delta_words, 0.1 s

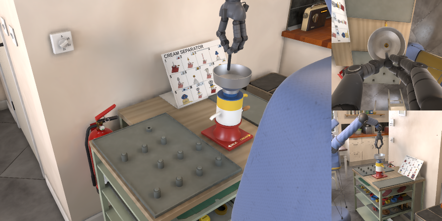R 239 417 1179, 0 100 -4, 57 -3 -82, 9, tips 0 -16 176, 15 16 178, -15 15 178. Base. Camera 849, -1 51 86, 100 3 0

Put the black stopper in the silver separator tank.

R down 37 away 2 tipaway 0 close 9t500523489i500481492m500480492 B500500500
